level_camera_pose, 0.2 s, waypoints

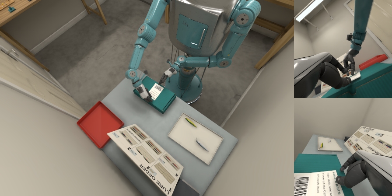R -69 929 407, 43 90 -5, 18 -14 -97, 9, tips 13 30 124, 15 63 125, 7 44 74. L 1 909 514, -61 59 -52, 26 77 58, 8, tips 17 -30 124, 16 -61 126, 6 -44 74. Base. Camera 1005, -10 91 40, 99 11 0
R483732352543590495518486403009t500500500i500500500m500500500 L500727378439559448526577558008t500500500i500500500m500500500 B500500500

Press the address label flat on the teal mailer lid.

R484733354543590495518486403010t497499500 L506725380439559448526577557010t498503500i500494500
